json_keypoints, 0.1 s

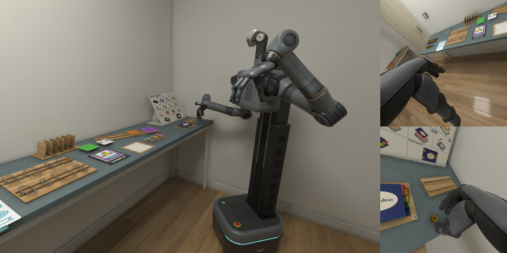R 247 -545 862, 3 2 -100, -2 -100 -2, 31, tips 17 23 124, 26 70 125, 6 71 124, -13 40 67. L 385 467 1176, 0 0 -100, -100 0 0, 96, tips 17 13 122, 29 -106 123, 6 -107 125, -18 -107 121. Base. Camera 764 1084 1257, -24 -93 -27, -97 25 3
{"right": {"points": [243.5, -546.9, 981.8, 247.0, -519.4, 862.3, 246.1, -570.4, 861.4], "thumb": [16.9, 22.9, 123.9], "index": [25.6, 70.2, 124.7], "middle": [5.6, 70.7, 124.3], "ring": [-13.1, 40.0, 66.6]}, "left": {"points": [385.1, 467.4, 1295.7, 327.2, 467.3, 1175.6, 443.2, 467.4, 1175.7], "thumb": [16.9, 12.7, 121.9], "index": [29.1, -106.0, 123.5], "middle": [5.6, -106.9, 124.6], "ring": [-18.0, -107.0, 121.0]}, "base": [0.0, 0.0, 0.000]}

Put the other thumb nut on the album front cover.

{"right": {"points": [225.8, -549.0, 982.4, 228.8, -522.6, 862.6, 224.8, -573.8, 862.2], "thumb": [16.5, 22.7, 123.5], "index": [25.4, 70.4, 124.7], "middle": [5.6, 70.9, 124.3], "ring": [-13.1, 40.0, 66.7]}, "left": {"points": [385.8, 467.1, 1295.1, 327.9, 467.1, 1175.1, 443.9, 467.1, 1175.1]}}
